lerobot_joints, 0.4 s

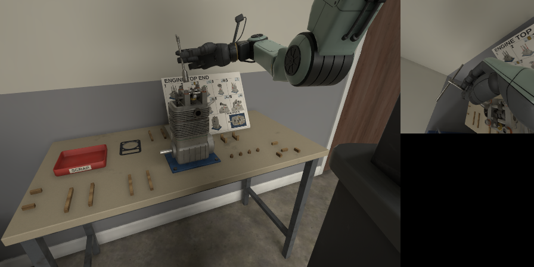R joints -10 16 80 79 -86 18, 512 337 1147, -65 76 -3, 74 62 -25, 3, tips 19 44 149, 30 66 150, 8 66 150, -13 52 67. Torso joints 828. Base. Camera -214 221 1218, 89 7 -45, 8 -100 -1
{"j1.pos": -9.6, "j2.pos": 16.4, "j3.pos": 80.4, "j4.pos": 79.0, "j5.pos": -86.2, "j6.pos": 18.4, "grip.pos": 2, "thumb_x.pos": 19.3, "thumb_y.pos": 44.2, "thumb_z.pos": 149.0, "index_x.pos": 30.1, "index_y.pos": 65.9, "index_z.pos": 150.1, "middle_x.pos": 7.8, "middle_y.pos": 65.8, "middle_z.pos": 150.0, "ring_x.pos": -13.3, "ring_y.pos": 51.9, "ring_z.pos": 67.4, "t1.pos": 828.4, "forward.pos": 0.0, "left.pos": 0.0, "turn_left.pos": 0.0}

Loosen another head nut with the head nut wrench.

{"j1.pos": -13.7, "j2.pos": 30.6, "j3.pos": 59.3, "j4.pos": 76.5, "j5.pos": -95.4, "j6.pos": 15.1, "grip.pos": 0, "thumb_x.pos": 21.5, "thumb_y.pos": 60.7, "thumb_z.pos": 143.8, "index_x.pos": 28.8, "index_y.pos": 58.4, "index_z.pos": 147.3, "middle_x.pos": 7.3, "middle_y.pos": 57.5, "middle_z.pos": 146.2, "ring_x.pos": -13.3, "ring_y.pos": 51.5, "ring_z.pos": 67.8, "t1.pos": 828.4, "forward.pos": 0.0, "left.pos": 0.0, "turn_left.pos": 0.0}
